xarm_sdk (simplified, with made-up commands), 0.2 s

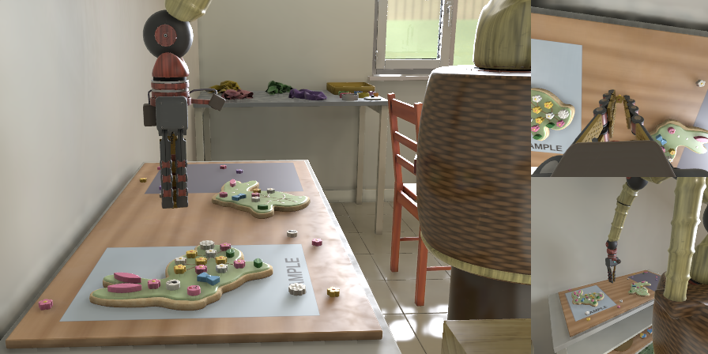R 599 257 73, 1 1 -100, 52 -85 0, 15. Base. Camera 119 1092 353, 33 -91 -25, -94 -34 -1
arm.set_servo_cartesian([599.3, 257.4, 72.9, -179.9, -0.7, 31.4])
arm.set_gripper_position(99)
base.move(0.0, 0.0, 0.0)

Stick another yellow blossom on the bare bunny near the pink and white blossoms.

arm.set_servo_cartesian([572.4, 209.8, 73.2, -180.1, -0.4, 38.8])
arm.set_gripper_position(63)
